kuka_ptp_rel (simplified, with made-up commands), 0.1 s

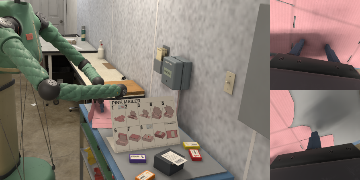R joints 57 31 -78 84 64 -83 44, 811 -117 51, -2 0 -100, 15 -99 0, 0. L joints 35 34 -65 108 36 -91 76, 646 87 24, 17 4 -99, 23 -97 0, 70. Torso joints 856. Base. Camera 1149 -1908 893, -12 94 -33, 99 15 6

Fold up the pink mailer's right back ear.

R: PTP_REL {A1 0.04, A2 -0.03, A3 0.03, A4 -0.18, A5 0.05, A6 0.02, A7 -0.16}
R: GRIP(0.2)
